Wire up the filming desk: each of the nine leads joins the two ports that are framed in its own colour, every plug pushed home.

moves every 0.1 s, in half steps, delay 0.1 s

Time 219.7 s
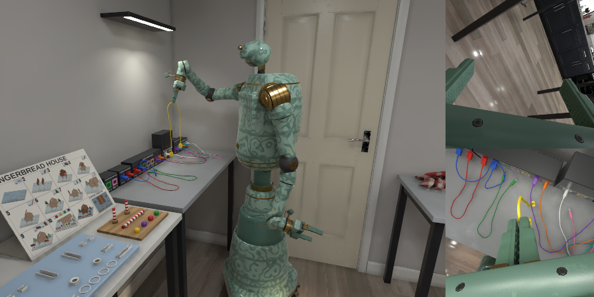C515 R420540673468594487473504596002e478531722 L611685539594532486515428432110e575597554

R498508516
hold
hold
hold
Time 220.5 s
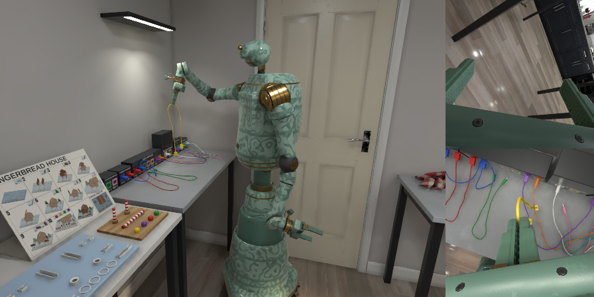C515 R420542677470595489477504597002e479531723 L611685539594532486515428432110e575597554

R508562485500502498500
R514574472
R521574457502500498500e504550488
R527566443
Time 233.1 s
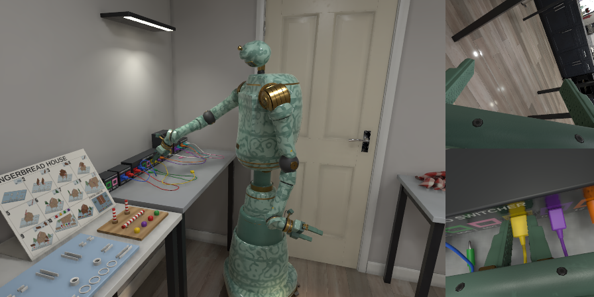C515 R388630662439577518529500596020e475566696 L611685539594532486515428432110e575597554

hold
hold
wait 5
R498500500
hold
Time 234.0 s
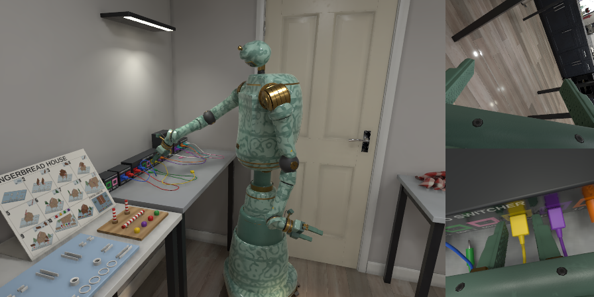C515 R389630663439577518529500596032e476566696 L611685539594532486515428432110e575597554

R500498500
hold
R504494501
R518472501496502497500
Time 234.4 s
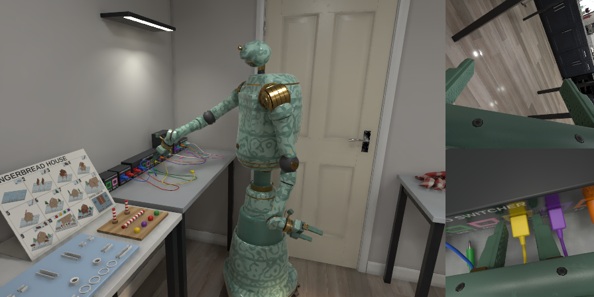C515 R388629662439577518529500596032e475566696 L611685539594532486515428432110e575597554

R534446503493502493500
R550430516483506479500
R565428526475514466500e509452562
R589448524481530463500
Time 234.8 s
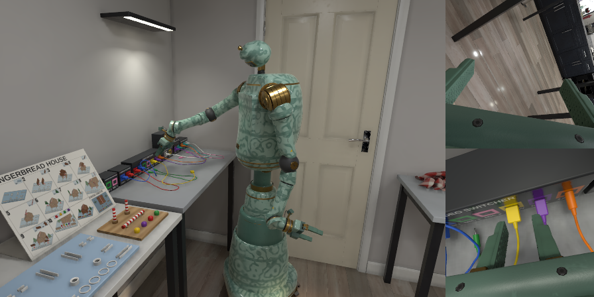C515 R397618665448584513533506594032e477562704 L611685539594532486515428432110e575597554

R611478513493544467500
R625500493502552474500
R625508474509554483500
R618512455513550492500
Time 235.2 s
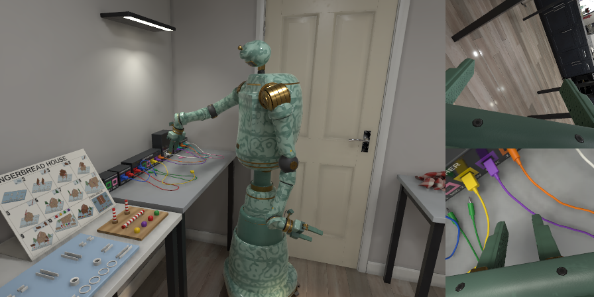C515 R421613665472593522563501578032e480558711 L611685538594532486515428432110e575597554

R609512438516544500500
R600514424519540505500
R592518417523536510500e440490402
R574524410524532514500e422460371
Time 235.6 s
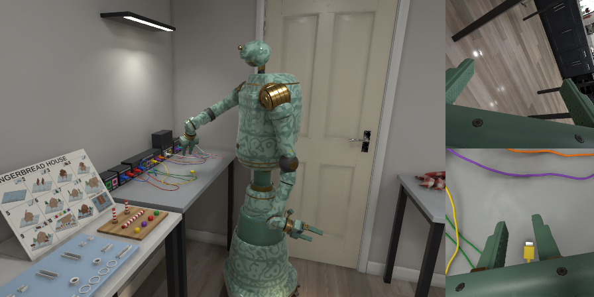C515 R444617651480589540584495554032e475562701 L611685538593532486515428432110e575597554

R556530413526530518500e431448344
R531534432522522517500e464474363
R511534453514514512500
R504522476507506507500
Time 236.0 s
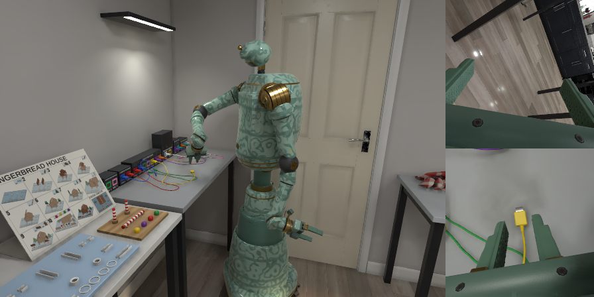C515 R454624634478578559593499536032e463555672 L611685538593532486515428432110e575597554

R501506494
hold
hold
R494518513
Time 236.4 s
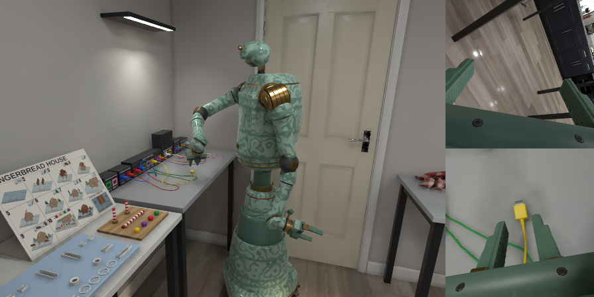C515 R454626632477576560594500535032e463556666 L611685539594532486515428432110e575597554

R488536528498502498500
R488544537
R489544533
R493538519
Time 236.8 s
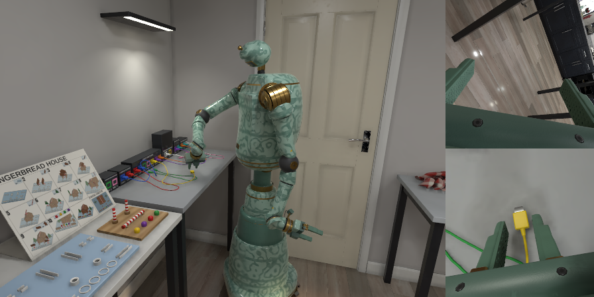C515 R452633638479577560594499534032e466561670 L611685539594532486515428432110e575597554

R497530508
R500522502
R500514500
R500506500
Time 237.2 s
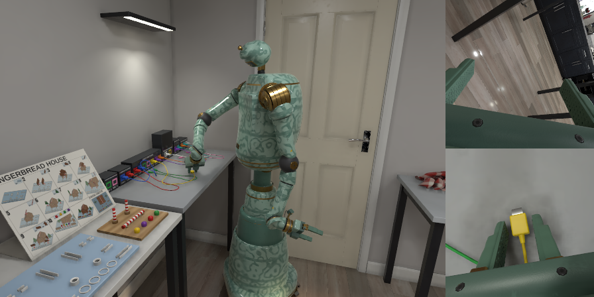C515 R451640640479577560594499534032e469565672 L611685538594532486515428432110e575597554

hold
hold
R500500500500500500468
hold
R500498500
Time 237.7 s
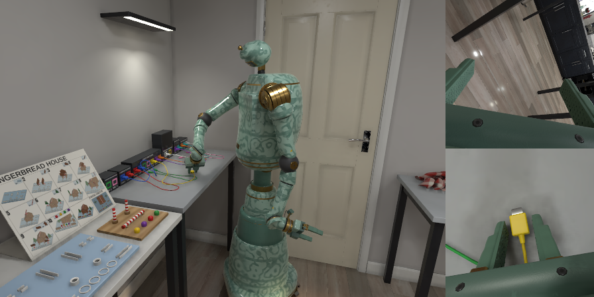C515 R451640640478577560594500534020e469566671 L611685538594532486515428432110e575597554

hold
hold
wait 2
R498470500500502498500
R494436497503508494500
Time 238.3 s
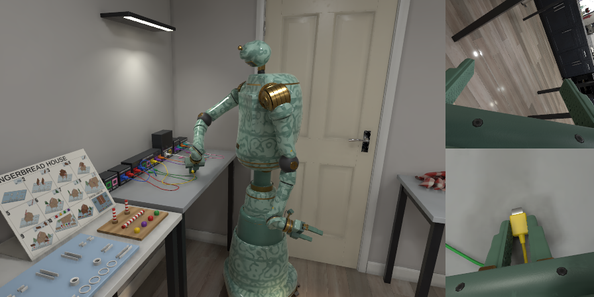C515 R451639640479577560594499534020e469566672 L611685538594532486515428432110e575597554

R494410489504516488500
R490396484505522481500
R480396499504520476500
R470406524500514476500e471412520
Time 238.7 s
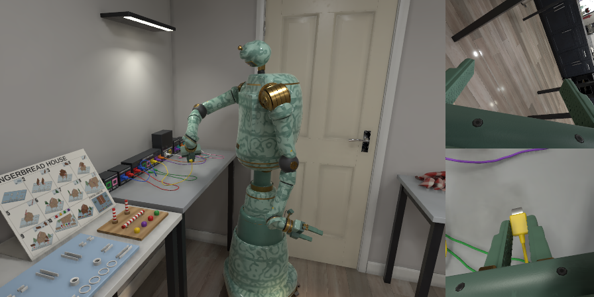C515 R449619638494577563597489523020e462553670 L611685538594532486514428432110e575597554

R459432558493502479500
R451458584488490484500
R449478597487480490500
R452490602487476494500
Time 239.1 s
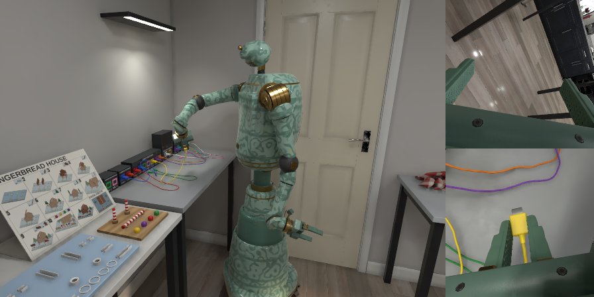C515 R439606652504581558594477526020e459540682 L611685538594532486514428432110e575597554

R456498603488472496500e549530605
R458502605490468500500
R461508607493462505500
R465514608495458507500
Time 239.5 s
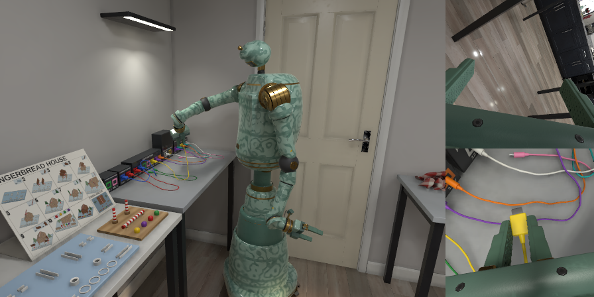C515 R429606675493586551585478548020e469545705 L611685538594532486515428432110e575597554

R470520607495454509500
R474524605494452513500
R476532604493452517500
R479542598493450519500
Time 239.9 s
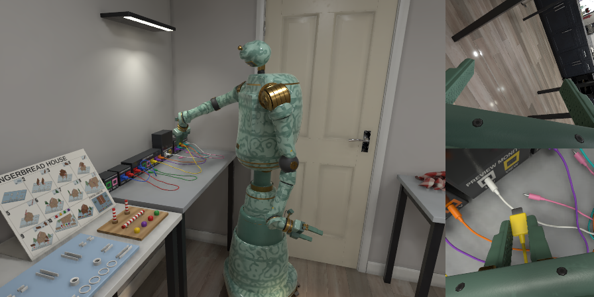C515 R423610699471586542566486574020e485546724 L611685539594532486515428432110e575597554

R482562578494450523500
R483578558496454526500
R478574535497464522500
R473560518498476516500
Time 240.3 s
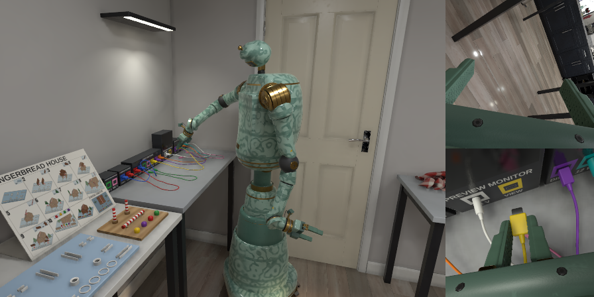C515 R418624715446580525538497593020e499543735 L611685539593532486515428432110e575597554

R472538510499488510500
R475518506497496506500
R486506502
hold
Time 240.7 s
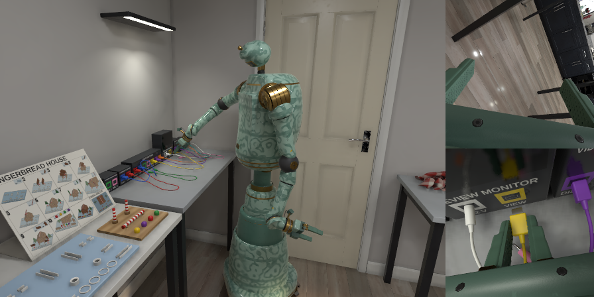C515 R412630718439576519530500595020e499547734 L611685539594532486515428432110e575597554

hold
hold
R492498499500500498500
R486496498
R486496500
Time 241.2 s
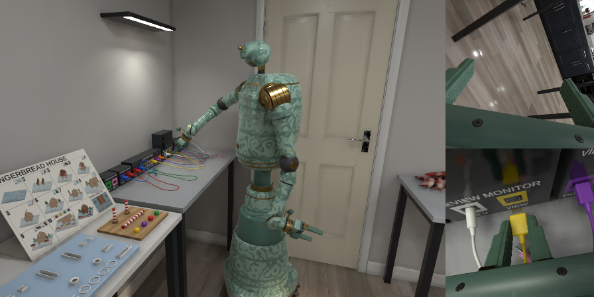C515 R411630718439577519530500595020e498547733 L611685539594532486515428432110e575597554

R490498500
R490500502
R490500502
R490498502
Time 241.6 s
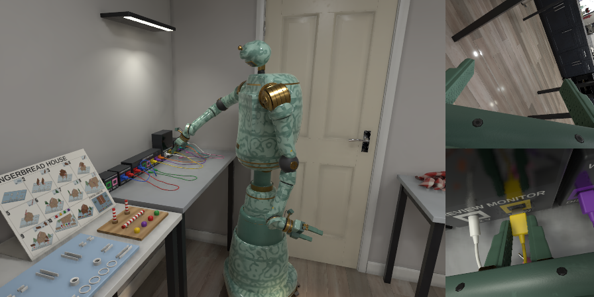C515 R408630718439577519530500595020e497548732 L611685539594532486515428432110e575597554

R487500504
R489500504
hold
hold
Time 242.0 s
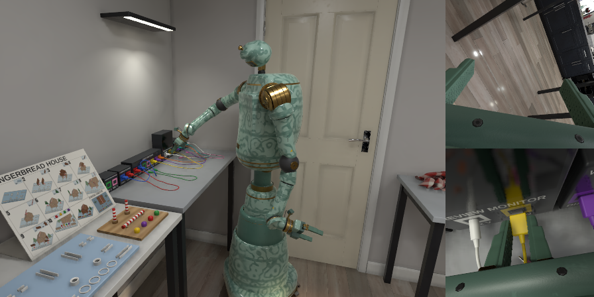C515 R408630718440577519530500595020e496548731 L611685538593533486515428432110e575597554

R485500504
R479500507
R474500508
R474500508
hold
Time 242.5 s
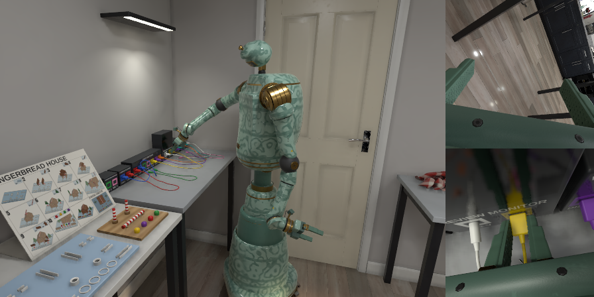C515 R406630719440578519530500595020e495548731 L611685538593533486515428432110e575597554

hold
R491500503
R500500500
R502500498
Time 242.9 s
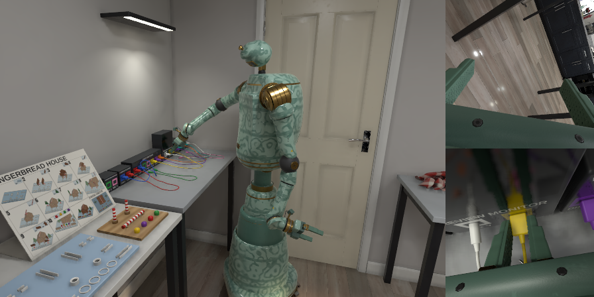C515 R406630719440578519530500595020e495548731 L611685538593533486515428432110e575597554

hold
hold
R500500498500498500500
hold
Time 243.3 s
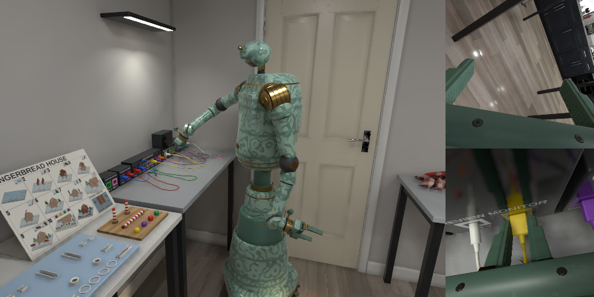C515 R406630719439577520530500595020e495548731 L611685539594532486515428432110e575597554

R500500498500500500512
hold
hold
hold
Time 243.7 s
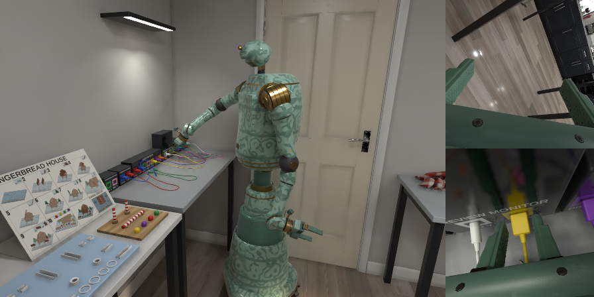C515 R406630719439577519530500595032e495548731 L611685539594532486515428432110e575597554

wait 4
R519474495500500500489
R541448486498502498500
R561438469497504491500
R573442444496506487500
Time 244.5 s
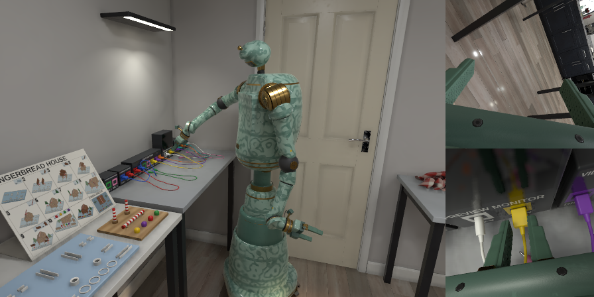C515 R411625717440577519530500595021e498544734 L611685539594532486514428432110e575597554

R569462415494506485500
R560482396494506485500
R552496386496504485500
R548500382496504487500
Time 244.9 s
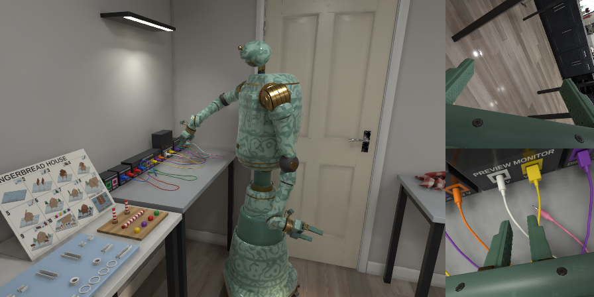C515 R425616700448584519534500594021e500541736 L611685539594532486515428432110e575597554

R549502380496504487500
R551502380496504487500
R548504382496504487500e448546440
R548504384494506487500
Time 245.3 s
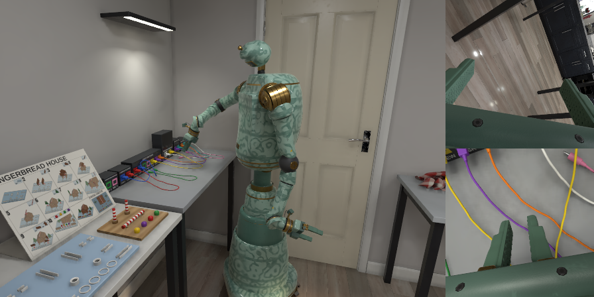C515 R436617674457589517537500593021e491551727 L611685539594532486515428432110e575597554

R548502382494506489500
R548502384496504489500
R548504384496504487500
R548506382496504487500
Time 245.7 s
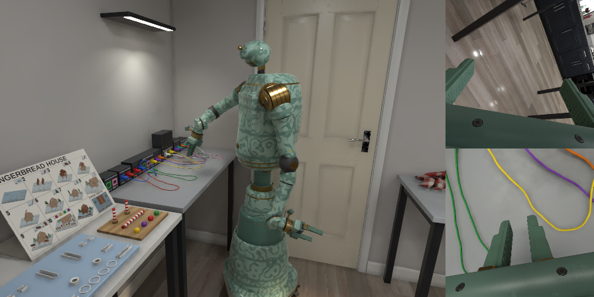C515 R447618649465593515541500591021e481561710 L611685539594532486515428432110e575597554

R548510384494506487500
R547516392492506487500
R531532430492506487500
R515542468492504487500
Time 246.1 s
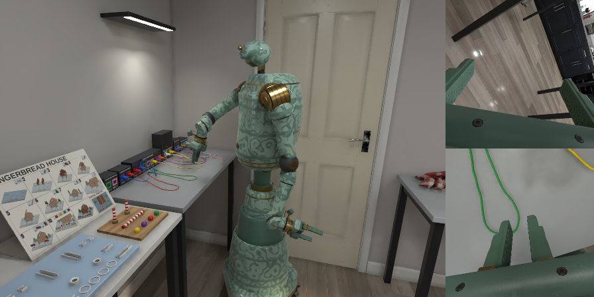C515 R457620623475596513544500590021e474568688 L611685538594532486515428432110e575597554

R505530493
hold
hold
hold
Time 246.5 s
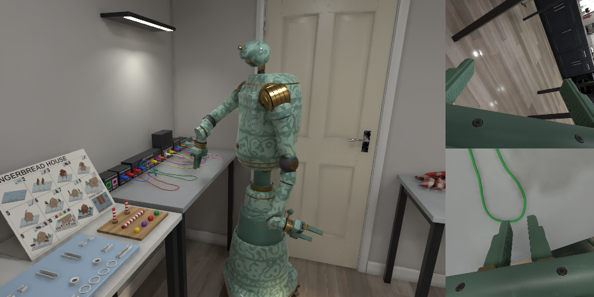C515 R459626619481598510546500589021e476571685 L611685539594532486515428432110e575597554

hold
hold
R500500502
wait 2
R494518511500510498492
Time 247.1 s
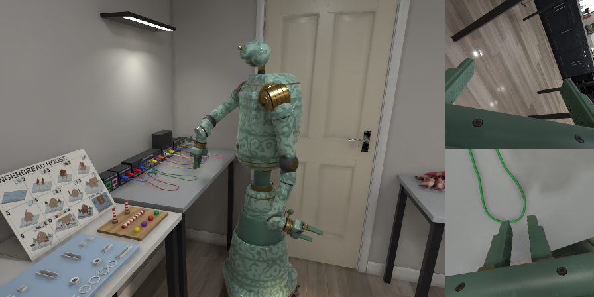C515 R459626619481598510546500589021e476571686 L611685538594532486515428432110e575597554

R487538520500520498500
R485546520500520500500
R487546518500516500500
R490538511
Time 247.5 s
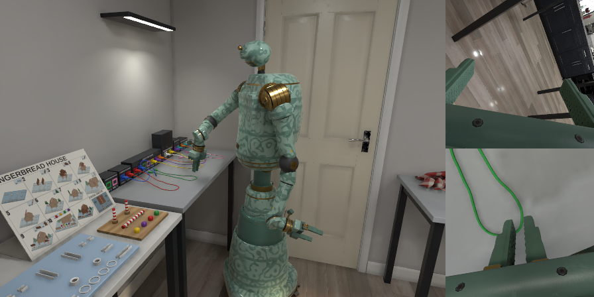C515 R457633623483598512556500583013e478573687 L611685538594532486515428432110e575597554

R495528505
R498520502
R500514500
hold
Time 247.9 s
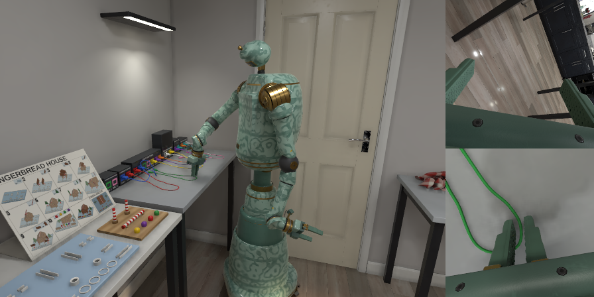C515 R455640624484598512558499581013e480575687 L611685538594532486515428432110e575597554

hold
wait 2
R500500500500500500487
hold
hold
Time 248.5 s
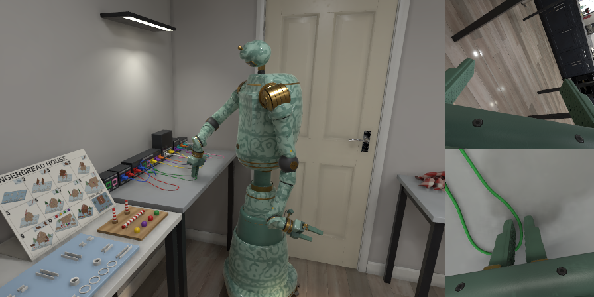C515 R455641624484598512558500581008e480575687 L611685539594532486515428432110e575597554

hold
hold
hold
R489472504
R472442510500500502500
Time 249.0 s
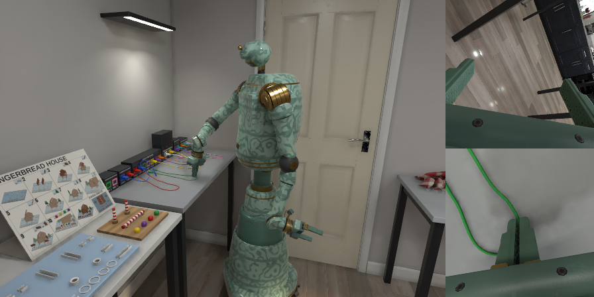C515 R455641624484598512558500581003e480575687 L611685538594532486515428432110e575597554

R451424515498496502500
R433420516496494501500
R421422516496494501500
R414426519497494504500
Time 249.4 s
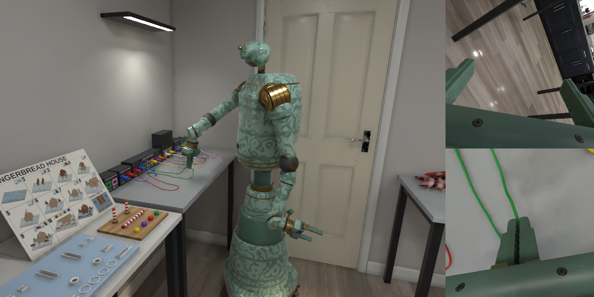C515 R445626627482598510556502583003e475568691 L611685539594532486515428432110e575597554

R416424518495492503500
R421418516495492503500e479462507
R433410514495492503500
R448400510495492505500
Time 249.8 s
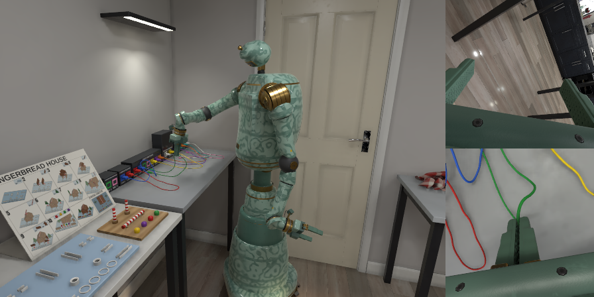C515 R427609631480598506552506585003e469558693 L611685538594532486515428432110e575597554

R467394507495490505500
R481390505493490503500
R492388501494492501500
R496386499496492501500
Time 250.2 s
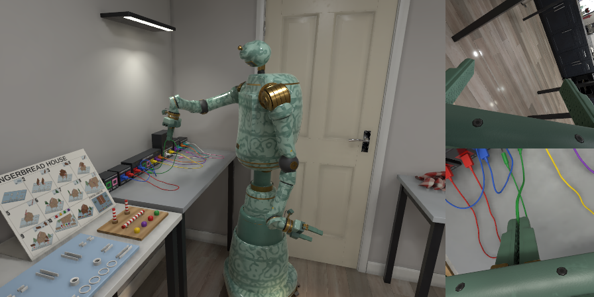C515 R419586632477597500545511589003e465547695 L611685538594532486514428432110e575597554

R498386500496490501500
R498388498494490501500
R498400498496492501500
R498410500496494501500e493450495
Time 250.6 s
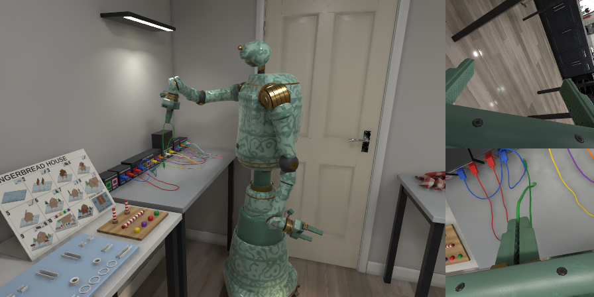C515 R418561632476597494538516591003e461532697 L611685538594532486514428432110e575597554

R498422498496494501500
R498430498498494502500
R498436498498496502500
R500442498498496502500
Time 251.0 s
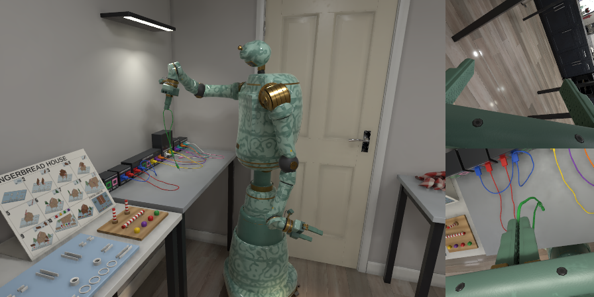C515 R418543632475596490534518592003e460521696 L611685539594532486514428432110e575597554

R500448500498496502500
R498454500498496500500
R498460500498496500500
R500466500
